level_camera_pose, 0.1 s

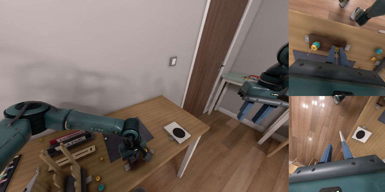R 360 236 245, 0 100 1, -92 -1 38, 31. L -48 492 240, 0 100 1, -85 0 -52, 13. Base. Camera 536, 0 52 86, 100 0 0
R590559311500600501408499538031 L488623310500600501415500448013 B500500500

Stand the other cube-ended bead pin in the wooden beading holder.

R590559311500600501408499538032 L488624310500600501415500448008
